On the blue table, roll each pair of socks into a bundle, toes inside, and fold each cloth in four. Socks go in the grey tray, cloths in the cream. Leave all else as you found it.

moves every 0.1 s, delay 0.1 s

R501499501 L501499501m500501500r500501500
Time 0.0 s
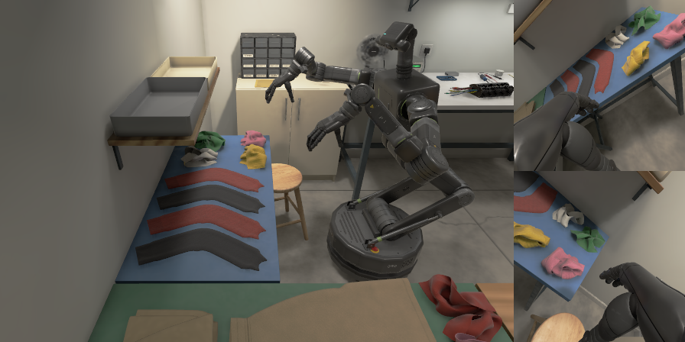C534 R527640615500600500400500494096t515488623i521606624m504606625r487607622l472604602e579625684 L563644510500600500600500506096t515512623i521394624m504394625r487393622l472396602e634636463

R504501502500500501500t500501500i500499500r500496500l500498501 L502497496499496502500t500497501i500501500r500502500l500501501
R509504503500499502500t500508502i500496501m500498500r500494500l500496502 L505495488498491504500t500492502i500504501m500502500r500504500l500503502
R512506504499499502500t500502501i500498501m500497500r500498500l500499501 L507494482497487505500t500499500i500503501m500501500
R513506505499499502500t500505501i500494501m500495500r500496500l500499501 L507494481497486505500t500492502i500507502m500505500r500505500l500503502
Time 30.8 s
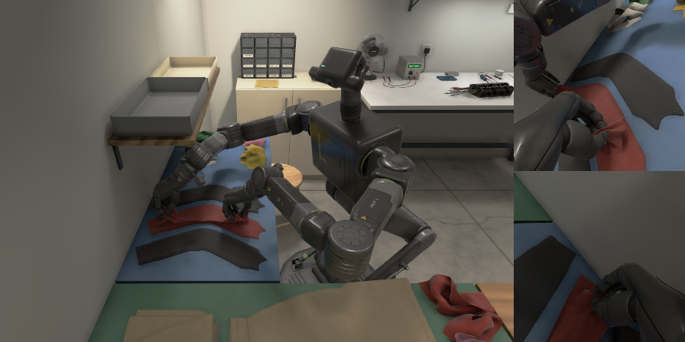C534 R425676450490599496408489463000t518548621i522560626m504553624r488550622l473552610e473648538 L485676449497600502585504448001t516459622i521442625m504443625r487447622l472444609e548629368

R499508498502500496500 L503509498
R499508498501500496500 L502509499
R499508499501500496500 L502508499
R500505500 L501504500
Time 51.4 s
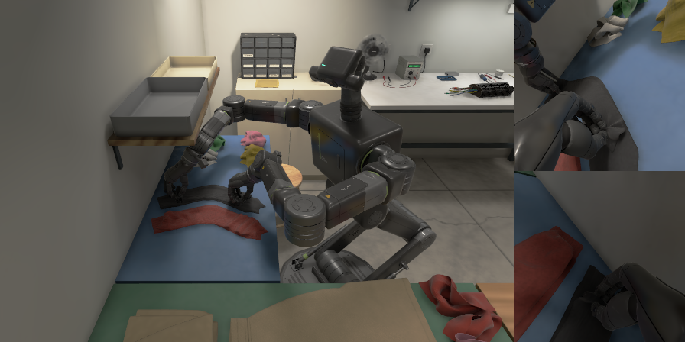C534 R427682482498600499407498462001t515542622i520557625m504557625r488553622l472555609e476631568 L486682479498600501585502448000t516458622i520442625m504443624r488446622l472445610e528627389

hold
L501500499
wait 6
R502501499 L501501499
R502502499
R501502500t501508498 L502502499
R500502499t501506498i500494498m500498499 Lt501493498
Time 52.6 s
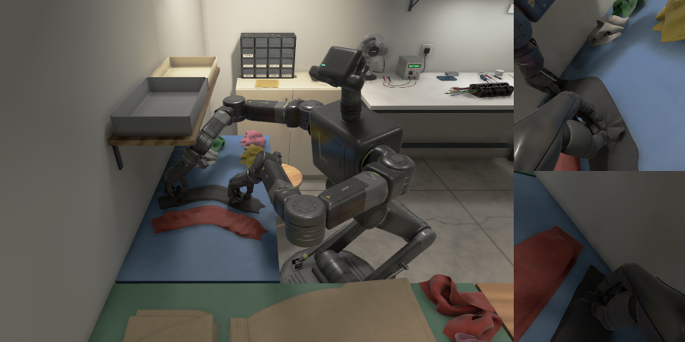C534 R427682482498600499407497462001t515542622i520557625m504557625r488553622l472555609e476631568 L486682479498600501585502448000t516458622i520442625m504443624r488446622l472445610e528628389

R499502499 L503501498
R499502499t500503499i500496498m500499499r500501500l500501500 L503501498t500497499i500504499m500501500r500499500l500498500
R498502498t500496501i500500499m500502500r500505500l500505500 L503501498t500504501i501500500m500497501r500495500l500494500
R498502498t500491502i500504500m500504501r500507499l500507500 L504501498t500510502i501496501m500495501r500493499l500493500
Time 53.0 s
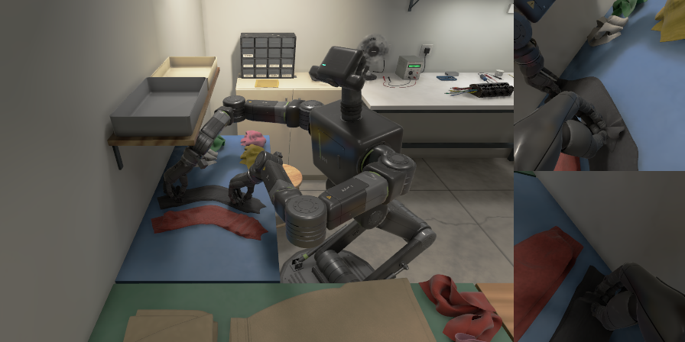C534 R426682482498600499407498462001t515541622i521557625m504557625r488554622l472556609e476631567 L487682479497600501585503448001t515458622i521442625m504443624r488446622l472444610e528628388

R498502498t500491502m500504501r500507500l500507500 L504501498t500510502r500493500l500494500
R498502499t500488502i501507501m500505501r500507500l500507500 L504501498t500513502i500493501m500493501r500492500l501493500
R499502499i500503501m500502500r500504500 L504502498t499509501i500496500m500495501r500497500l500496500
R499502499t500486501i500505500m500505499r500506500l501506500 L504502498t499513501i500492500m499491501r500494500l500494500
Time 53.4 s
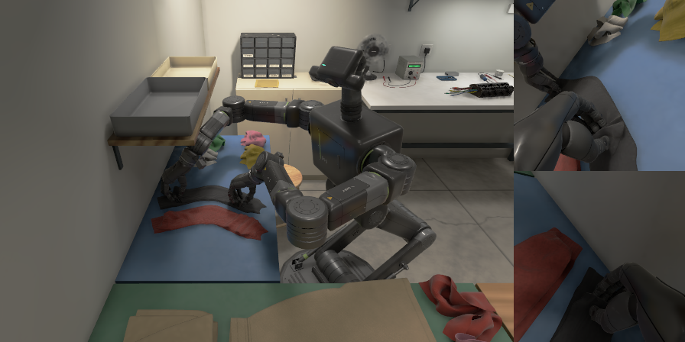C534 R425682481498600499407498462013t515535623i521563625m504563626r488562622l472564609e476631566 L488682478497600501585503448016t515468624i521437626m504438625r488437622l473435610e529628388

R499503498i500501500m500502500r500502500l501502500 Lt499509501i500495500m499494501r500498500l500498500
R499503498t500484501i500505500m500506500r500506500l500505500 L503502498t500513500i500490500m499490500r500494500l500494500
R499502499501500500500i500503500m500503500r500503500l500503500 L504502498t500510500i500493500r500497500l500497500
R499502499t500485501i500506500m500506500r500506500l500506500 L504502498t500513500i500489500m500489500r500494500l500494500
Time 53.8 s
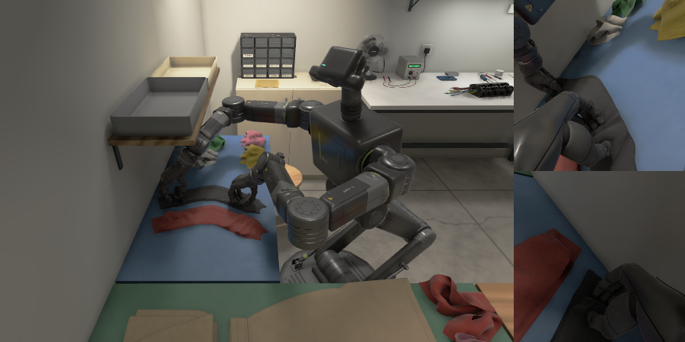C534 R424682481498600499407498462027t515525624i521567626m504567625r488568622l472569609e475631565 L488682477498600501585503448030t515476624i521431625m504430625r488432622l472430610e529628387

R499502499m500503500r500503500 L504501498t501511500i500491500m500491500r500495500l500495500
R499502499t500488500i500505500m500505500r500505500l500505500 L504501498t501512500i500490500m501491500r500494500l500494500
R499503499t500490500i500504500m500504500r500504500l500504500 Lt501512500i500491500m501491500r500494500l500494500
R499503499t500490500i500505500m500505500r500505500l500505500 L503501498t501510500i500493500
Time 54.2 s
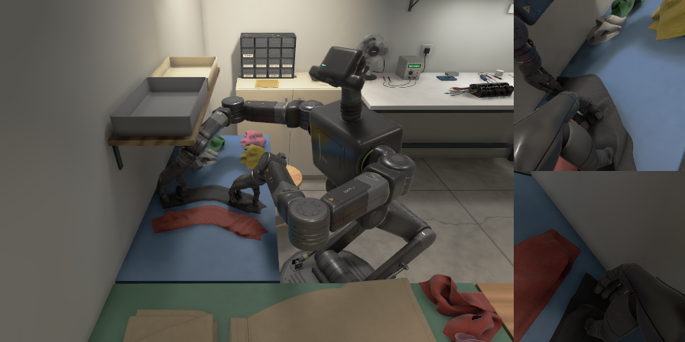C534 R423682481499600500407498462043t515515624i521572625m504572625r488573622l473575609e475631564 L489682477498600501585502448050t515486624i521421625m504420625r488425622l472424610e530628386

R499502499i500504500m500504500r500504500l500504500 L504501498t501510500i500493500m500493501r500495500l500495500
R499502498t501493500i500504500m500504500r500504500l500504500 L504501498
R499502498t501493500i500504500m500505500r500504500l500504500 L504501498t500504500i500496500m500494500r500499500l500499499
R499502499i500504500r500504500l500504500 Lt500499500i500502500m500502500r500496500l500496499e501498498
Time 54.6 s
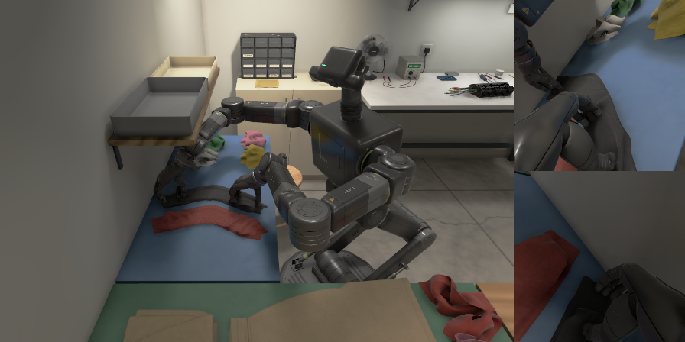C534 R421682480499600500407499462054t515508624i521578625m504578625r488578622l472580609e475631564 L490682476498600501585502448063t515492624i521414625m504414625r488420622l472418610e530628386

R499502499t501496501m500503500r500503500 L503502498t500495500i500504500m500502500r500501500l500500499
Rt501498501i500502500 Lt500491500i500506500m500504500r500501500l500501500
R502501500t501500501 L503500499t500486500i500508500m500504500r500503500l500503500
R504497503499500502500t501502500 L503495500t500490500i500506500r500503500l500503500
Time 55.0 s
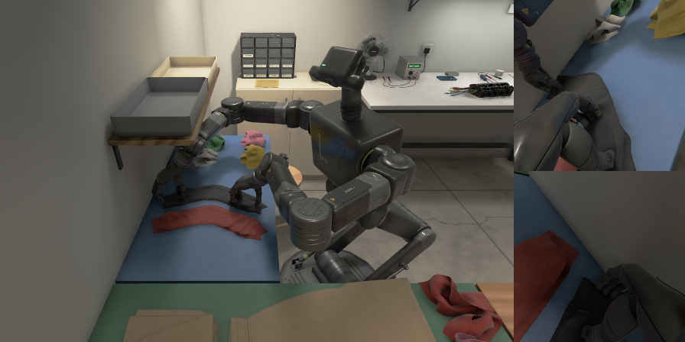C534 R421682480499600500407499462060t515506624i521581625m504581625r488581622l472583609e475631563 L491682476498600501585502448055t515487624i521418625m504416625r488420622l472418609e531627385

R506491506498500504500t501502500e503494511 L504490500t500495500m500503500r500503500l500503500
R507486508498500504500t500502500e504493513 L505486500t500499500i500503500m500504500r500505500l500505500
R507483508499500504500t500503500 L505484500t500508501i500497501m500501501r500497500l500497500
R507484508499500504500t499503500 L505484500t500510501i500494501m500497501r500493500l501495500
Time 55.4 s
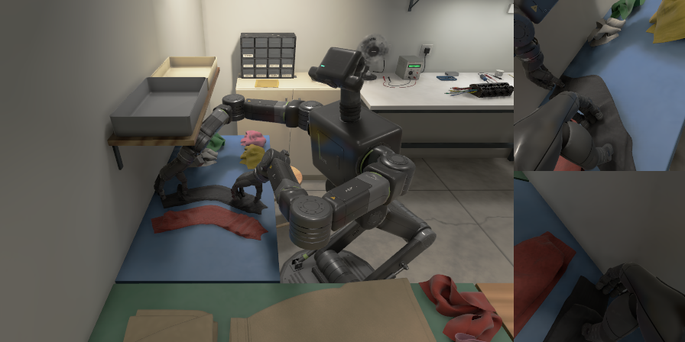C534 R423678483495600498408494462057t516509625i521581625m504581625r488581622l472583609e476629567 L492678476498600501585502448042t515479624i521423625m504421625r488424622l472423609e531625385

R507485507499500503500t499503500 L505486500i500494500
R504490504499500502500 L503491500
R502496501 Ll500498500
hold
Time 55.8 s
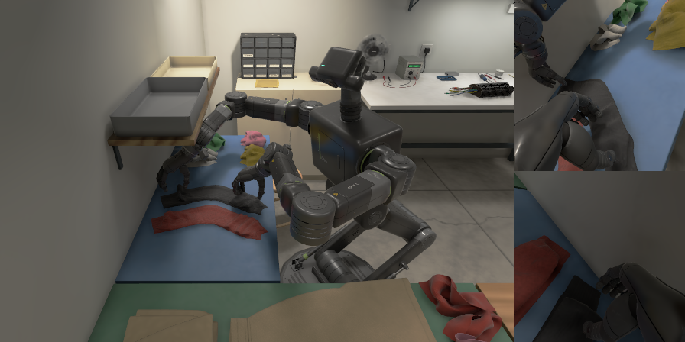C534 R424674485491599496408490462055t515512625i521581625m504581625r488582622l472583609e478628571 L494674476498600501585502448056t515489625i521417625m504417626r488417622l473417609e531622385

Ll500498500
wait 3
R501498499
hold
hold
R502499499
hold
R506498507500499501500 L502501498t500499499i500501500m500501499r500502500l500503500
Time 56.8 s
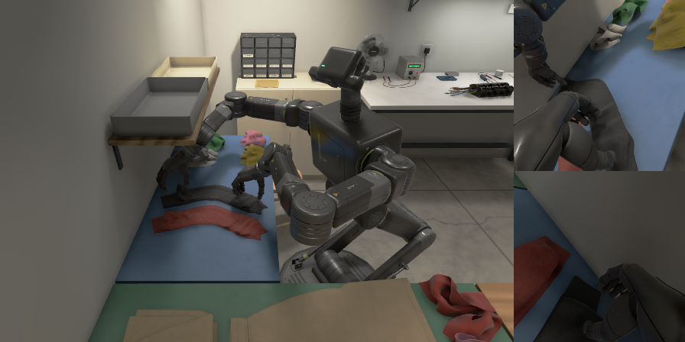C534 R424674485491599496408490462054t515512625i521581625m504581625r488582622l472583609e478628571 L493674476498600501585502448057t515489625i521417625m504417626r488417622l473414609e531622385

R513495520499498503500 L503503496t500494499i500503500m500502499
R518492530498498504500 L504505495t500498500m500503500
R520491533497497504500 L505505496t500499500i500501500m499500500r500503500l500503500
R520491533498497505500 L504505495500500499500t500495500i500503500m500502500r500505500l500505500
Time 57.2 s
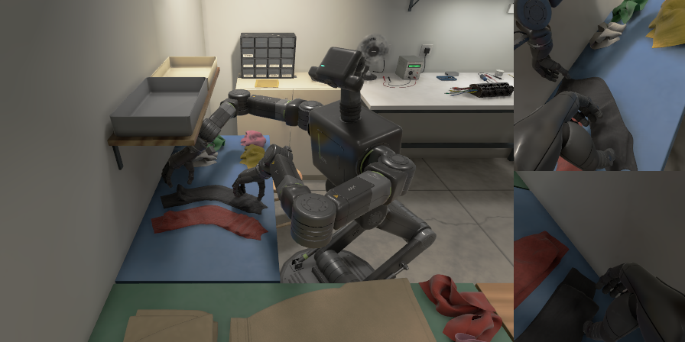C534 R429672492487599495409486461054t515512625i521581625m504581625r488582622l472583609e482628580 L494675475498600501585502448052t515486624i521419625m504419625r488418622l473417609e532623384

R520492532498497505500 L504505494t500498500i500502500m500502500r500502500l500503500
R520492532498497504500 L503506494t500496500i500505500m500505500r500505500l500505500
R520492532498497504500 L504506495500499500500t500496500i500505500m500505500r500504500
R518491532498496504500 L503505496i500505500m500505500e502500498
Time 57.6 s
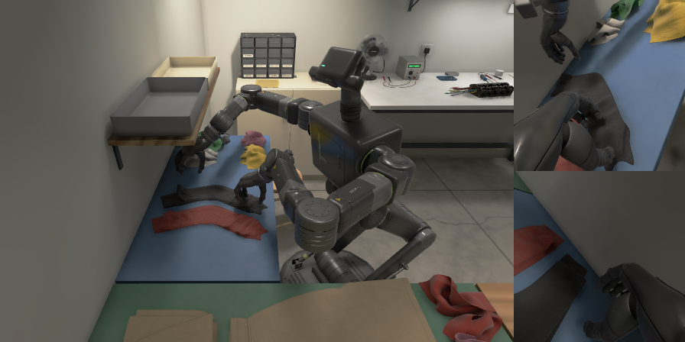C534 R437669507480598490412478457054t515512625i521581625m504581625r488582622l472583609e495628596 L495678473499600501585501448047t515483624i521422625m504421625r488422622l473422609e533625382

R516490533499496503500 L502504498t500498500i500501500m500501500
R514488533499496502500 L501503499t500494499i500503500m500502500
R514487532498496502500 L501504499t499500500i500501500m500501500
R514487532498495503500 L501504499t500495500i500503500m500502500r500505500l500505500
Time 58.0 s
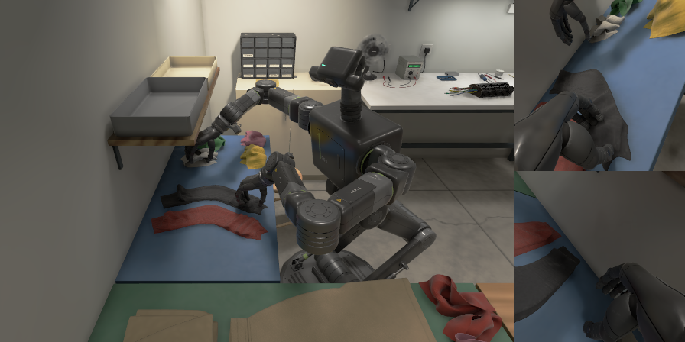C534 R443665521476596487416473453054t515512625i521581625m504581625r488582622l472583609e512627609 L496680472499600501586501449039t515479624i521426625m504425625r488426622l473425609e534625381

R514488532498495503500 L501504500t500502500i500499500r500501500l500500501
R513488532499496503500 L501504500i500499500l500499500
R513487532499496502500e542500512 L501504499t500503500
R511490525499497502500e532503507 L501503499
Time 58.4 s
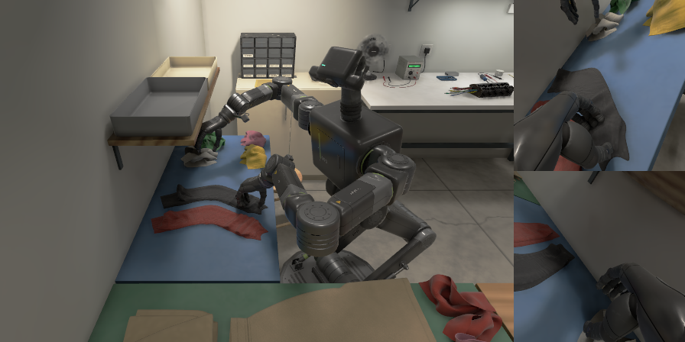C534 R449660535472595482421467448054t515512625i521581625m504581625r488582622l472583609e531625617 L496682472499600501586501449036t515478624i521428625m504427625r488428622l473426610e534627381

R505495512e517502504
Lm500499501
Li501499501
hold
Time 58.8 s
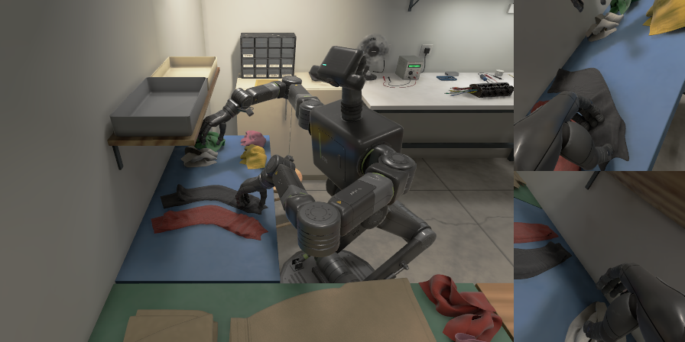C534 R451657542471594481423465446054t515512625i521581625m504581625r488582622l472583609e539626619 L496682472498600501586502449037t515479624i521428625m504428625r488427622l473425609e534627381

Li501498501
hold
Lt500499500i500501500r500504500l500504500
L500502500t500494499i500504499m500501500r500506500l500507500
L499502501t501488498i499507498m500503499
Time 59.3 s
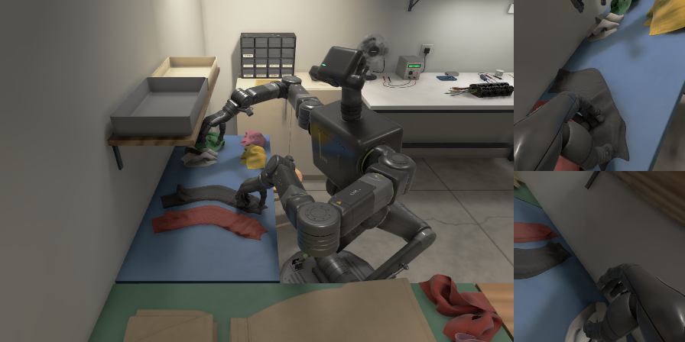C534 R451657541471594481423466447054t515512625i521581625m504581625r488582622l472583609e539626619 L496682472498600501586502449036t515479624i521428625m504428625r488429622l473427609e534627381

L499502501t501486497i499508498m500503499r500504500
L499502500m500503500l500502500
L499501500t500494499i500505500r500503500l500502500
L500501500t500496500m500502501l500503500
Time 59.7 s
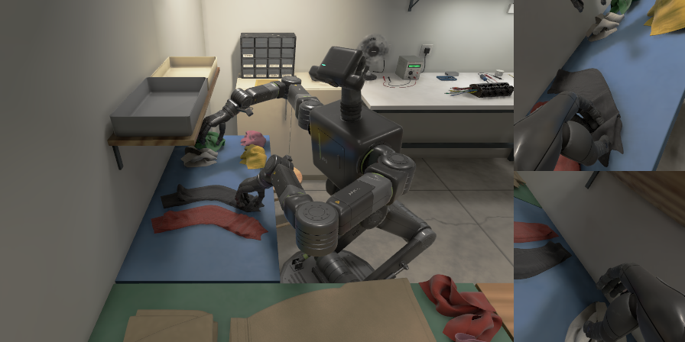C534 R451657542471594481423466447054t515512625i521581625m504581625r488582622l472583609e539626619 L495683473498600501586502449016t516466621i520436624m504433624r488434622l473432609e533628382

L500501500t500497500i500504500m500502500r500503500l500503500
L499501500t500496499i500504499m500502500r500503500l500503500
L499501501i500504499m500503500r500503500l500503500
L499501501t500497500i500504500r500503500l500503500
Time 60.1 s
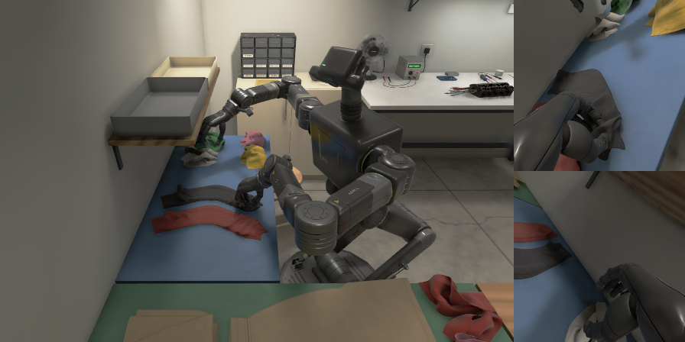C534 R451657541471594481423466446054t515512625i521581625m504581625r488582622l472583609e539626619 L494683473498600501586502448009t516462621i520439623m504436623r488438622l472436609e533627382

L499501500
L499501500t500497500i500503500m500501501r500502500l500502500
L499501501t500496499i500503500m500501501r500502500l500502500
R501499499 Lt500495499i500503500m500502501r500503500l500503500
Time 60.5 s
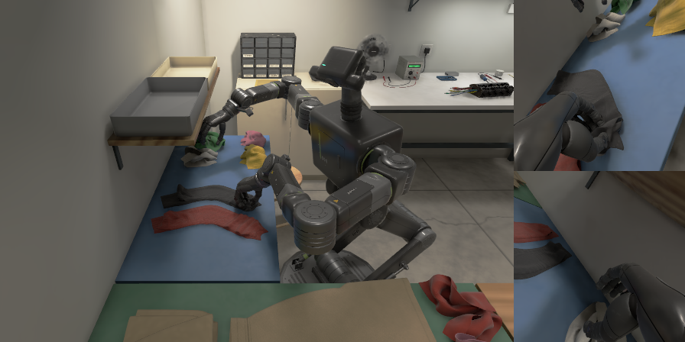C534 R451657541471594481423466446054t515512625i521581625m504581625r488582622l472583609e539626619 L493683474499600501586502449005t516461622i521443624m504439623r488440622l472438609e532628383

Li500503499l500503500
Lt501494498i500503499m500501500r500503500
Li500504499m500502500l500502500
Lt501494498
hold
Lt500493498r500501500l500501500
Li500505499m500501500
Lr500501500l500501500
Lr500501500
L500499499498500498500t501492498m500502500l500501500
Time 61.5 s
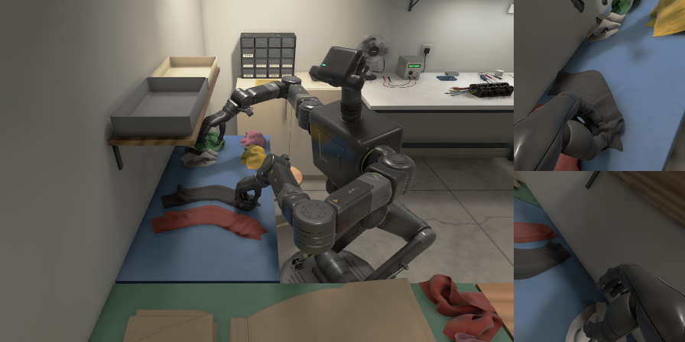C534 R451657541471594481423466447054t515512625i521581625m504581625r488582622l472583609e539626619 L493682474498600501586502449002t516461622i521444624m504442624r488445622l472443609e532628383

L499495500497500495500r500501500
L498491501496500493500i499506498r500501500
L498488502495500493500t500491497m500502499r500502500l500502500
L496487503494500491500i499507498m500503499
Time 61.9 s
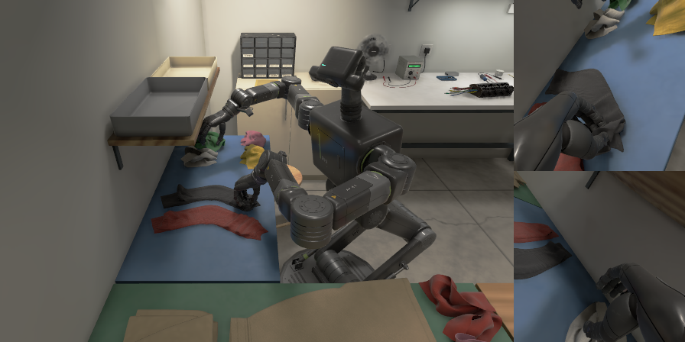C534 R451658541471594481423466446054t515512625i521581625m504581625r488582622l472583609e539626619 L492681474505600497586494449002t516460623i521444625m504443624r488446622l472444609e530624385

L492489505493500488500i500507498
L489490506492500486500t501491497
L488491507491500485500r500501500e484485532
L492492505493500489500t501490497i500507498
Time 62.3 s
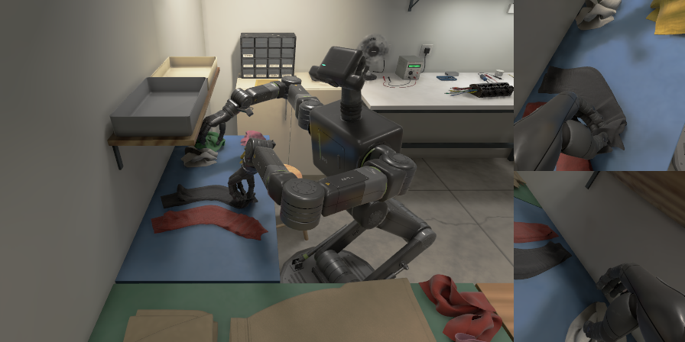C534 R451657541471594481423466447054t515512625i521581625m504581625r488582622l472583609e539626619 L489676476522597487583475450001t516460623i521444625m504444624r488448622l472446609e525618394

L497495502
Li499508497l501501500
L502499499500500500500m500503499r500501500
Lt501489496
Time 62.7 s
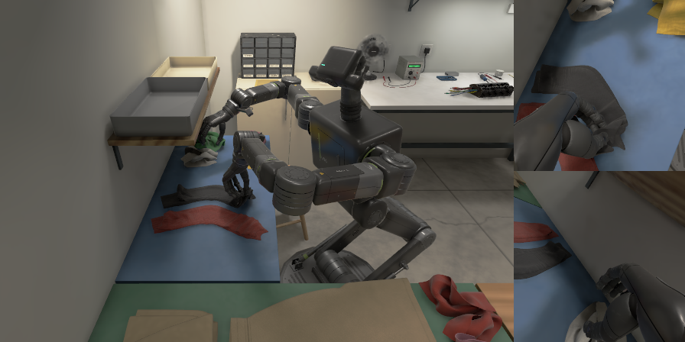C534 R451658541471594481423466447054t515512625i521581625m504581625r488582622l472583609e539626619 L487674477531593481580463452001t516460623i521444625m504444624r488448622l472446609e522615401

hold
hold
hold
L494500503497500496500
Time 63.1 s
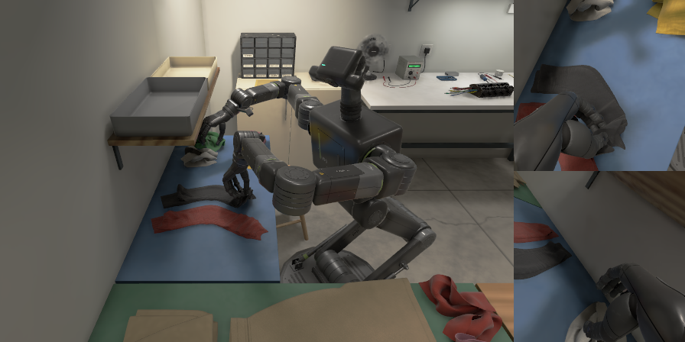C534 R451657541471594481423466446054t515512625i521581625m504581625r488582622l472583609e539626619 L487674477532593481580463452001t516460623i521444625m504444624r488449622l473447609e522615401

L488502507494500491500
L486503509493500488500
L487503508494500489500
L489505507495500492500e491511529
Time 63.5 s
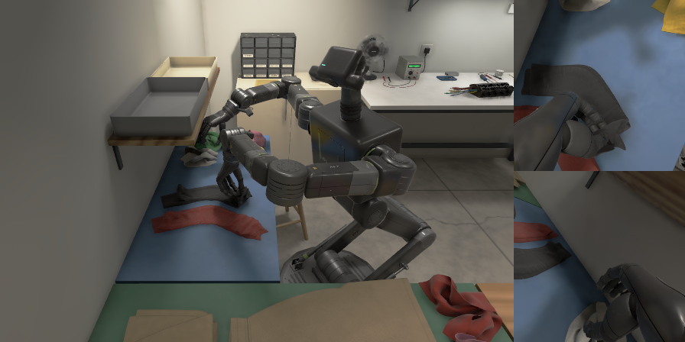C534 R451658542471594481423466447054t515512625i521581625m504581625r488582622l472583609e539626619 L483675480544586474574449456001t516460623i521444625m504445624r488449622l473447609e518616410

L491508506496500494500e492518526
L491510506497500494500
L491509505497500495500
L495505503
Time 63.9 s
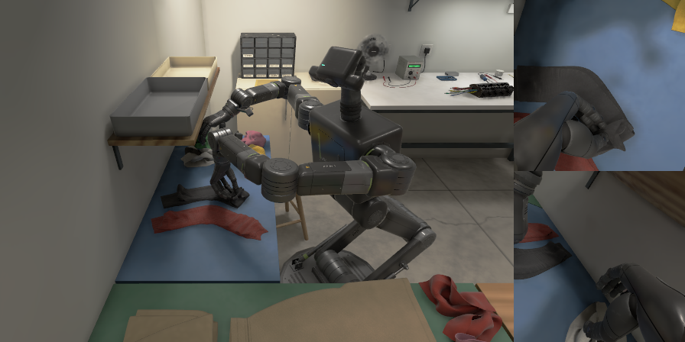C534 R451657541471594481423466446054t515512625i521581625m504581625r488582622l472583609e539626619 L478679482553579469568439459001t516460623i521444625m504445624r488449622l473447609e515622422

L500501501
hold
L501499499500500500500
hold
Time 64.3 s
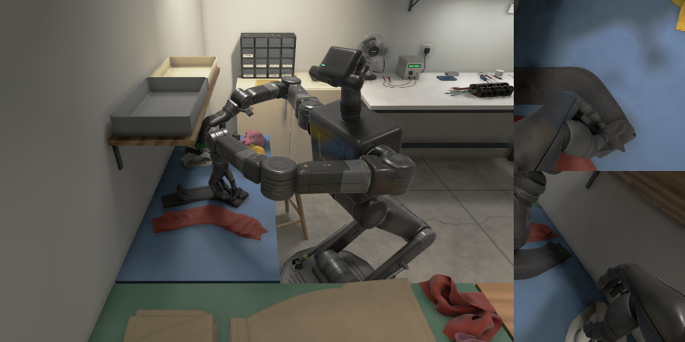C534 R451657541471594481423466446054t515512625i521581625m504581625r488582622l472583609e539626619 L477680483554578468567438460001t516460623i521444625m504445624r488449622l473447609e514623425

hold
L501498500500500501500t501489496
L500497500t500493498i500505499m500501500r500498500l499498500
L499496500501500502500t500500499i500500499m500498501r500494500l499494500
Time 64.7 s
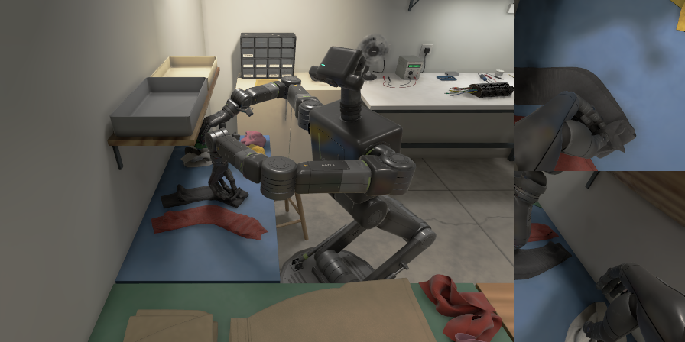C534 R451657541471594481423466446054t515512625i521581625m504581625r488582622l472583609e539626619 L477680483553578468567438460001t516460623i521444625m504445624r488449622l473447609e514623425

L499496501t500505501i500497500m500496501r500493500l500493500
L499497501501500502500t499509501i500494500m500493501r500493499l500493500
L500497501501500502500t499507501m500496500r500495500l500495500
L500496500501500502500t500507500i500494500m500494500r500492500l500492500
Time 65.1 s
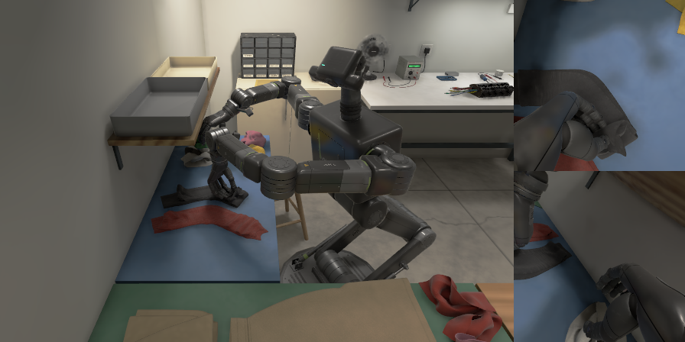C534 R451658541471594481423466446054t515512625i521581625m504581625r488582622l472583609e539626619 L476679484551580469569440459012t515466624i521440625m504439626r488442621l472439609e514622425

L499496500t500502500i500498500m500499500r500496500l500496500
L499497500501500501500t500505500i500495500m500495500r500493500l500493500
L499497501502500502500t500502500i500498500m500498500r500497500l500497500
L500497501t500506500i500494500m500494500r500494500l500494500
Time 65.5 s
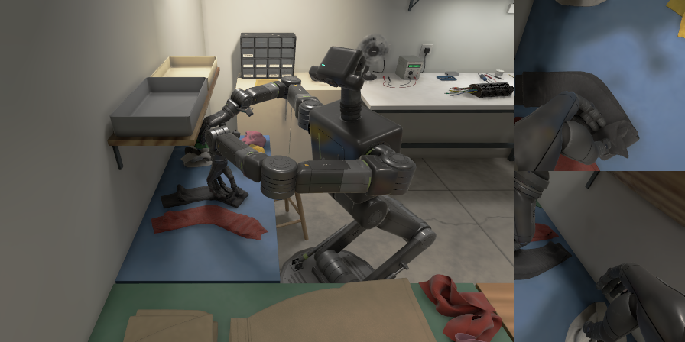C534 R451658541471594481423466446054t515512625i521581625m504581625r488582622l472583609e539626619 L475678484550581470570442458021t515471624i521435625m504435625r488435621l472432609e514622424

L500496500501500502500t500502500i500498500m500498500r500498500l500498500
L501492499503500505500t500506500i500494500m500494500r500494500l500494500
L503488498505500508500t500502500i500498500m500498500r500498500l500498500
L504487498506500510500t500507500i500494500m500494500r500494500l500494500
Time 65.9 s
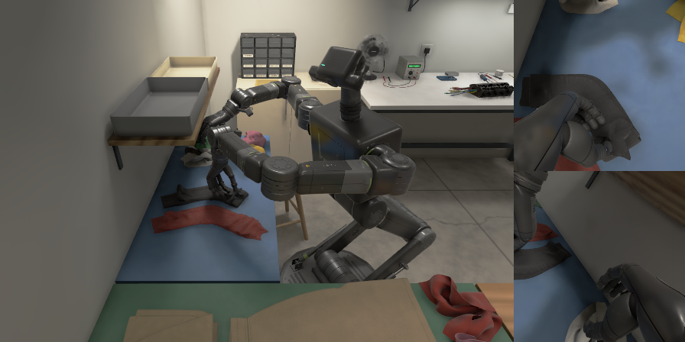C534 R451658541471594481423466447054t515512625i521581625m504581625r488582622l472583609e539626619 L475676484545585473573448456031t515476624i521430625m504430625r488429622l472427609e515621422

L504487498506500510500t500502500i500498500m500498500r500498500l500499500
L504487498506500509500t500507500i500494500m500494500r500494500l500494500
L504488497506500509500t500502500i500498500m500498500r500498500l500498500
L508491495506500511500t500505500i500495500m500495500r500495500l500495500
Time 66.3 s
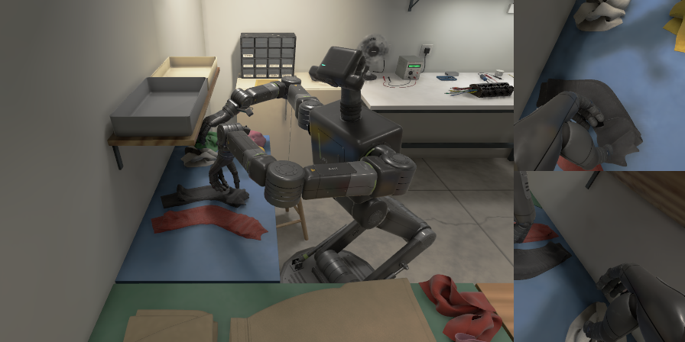C534 R451657541471594481423466446054t515512625i521581625m504581625r488582622l472583609e539626619 L476671484532593481579463452041t515481624i521425625m504425626r488424622l472422609e517619413

L512494493507500513500t501502500i500498500m500498500r500498500l500498500e511497471
L514496491508500513500t501504500i500497500m500497500r500497500l500497500e513499469
L514497491508500513500t500502500e514501470
L514498492508500513500t500503500i500498500m500498500r500497500l501498500e514506472
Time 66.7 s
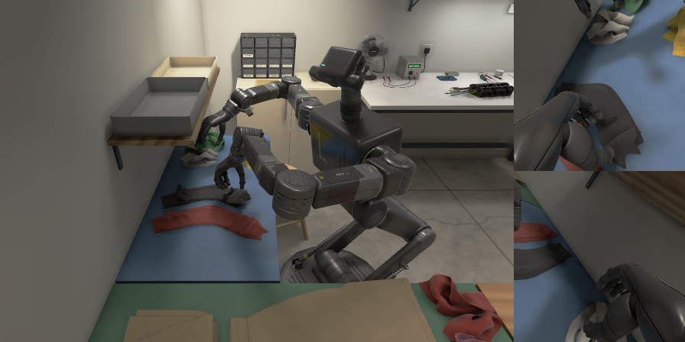C534 R451657541471594481423466446054t515512625i521581625m504581625r488582622l472583609e539626619 L479669481514599491585484449048t515485624i521422625m504422626r488421622l472419609e522618400

L514497493508500512500r500498500
L509498495505500507500t500501500
Li500499500
L501499500
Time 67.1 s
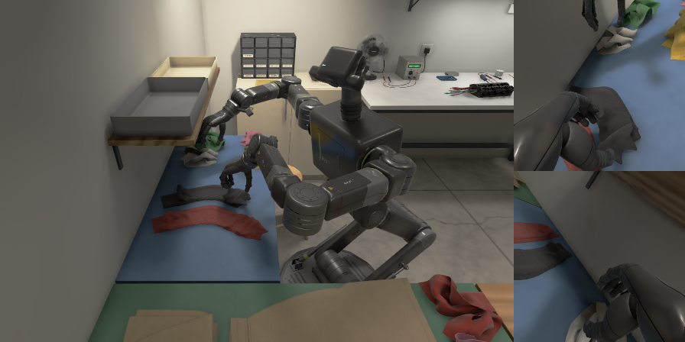C534 R451657541471594481423466446054t515512625i521581625m504581625r488582622l472583609e539626619 L483668479499600500586501448051t515487624i521420625m504420626r488419622l473418609e527620390

hold
hold
L501499499
L502504499501500501500i500501500
L504512498502499504500
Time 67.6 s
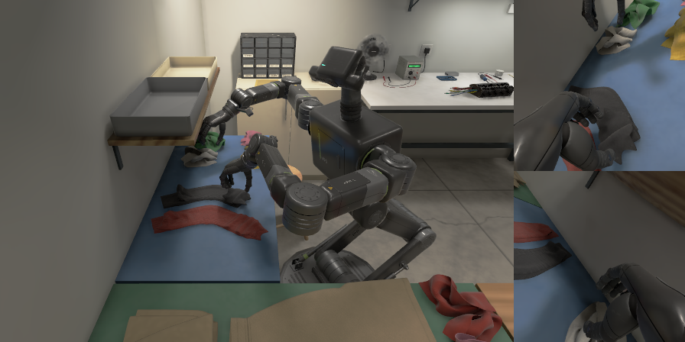C534 R451658541471594481423466447054t515512625i521581625m504581625r488582622l472583609e539626619 L483668479500600500586500448052t515487624i521420625m504420626r488419622l473417609e527620390

L506518498503498506500t500499500m500501500r500501500l500501500
L508520498504499506500
L506516498503499504500
L503511499
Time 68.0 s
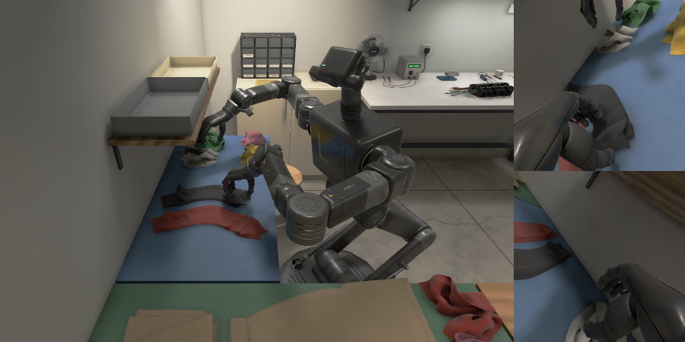C534 R451657541471594481423466446054t515512625i521581625m504581625r488582622l472583609e539626619 L485675479493600504586508450051t515486624i521421625m504421626r488420622l473418609e529627387

L501508500499500500500
L501508500499500499500
L501508500
L501507499500500499500e499500502
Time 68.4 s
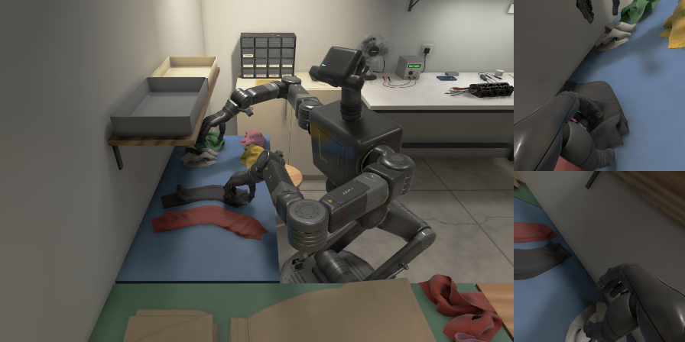C534 R451657541471594481423466446054t515512625i521581625m504581625r488582622l472583609e539626619 L485680479492600504586509450050t515486624i521421625m504421626r488420622l473418609e529631387

L501505499
hold
Lm500499500
hold
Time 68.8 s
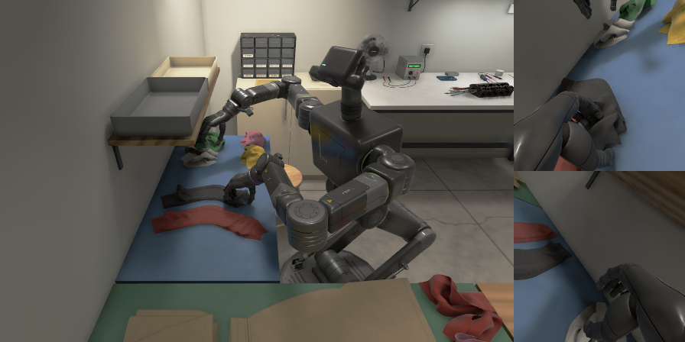C534 R451657541471594481423466447054t515512625i521581625m504581625r488582622l472583609e539626619 L485682479493600504586508450050t515486624i521421625m504421625r488420622l473418609e529631387

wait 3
L500501500t500498500i500502500m500501500r500502500l500502500
L499501501t500497500i500501500r500506500l500506500
L498500501t501492500i500504500m500502500
L498500501t501489499i500505500m500502500r500505500
L498500501500500501500t501487498i500507499m500504499r500503500l500502500
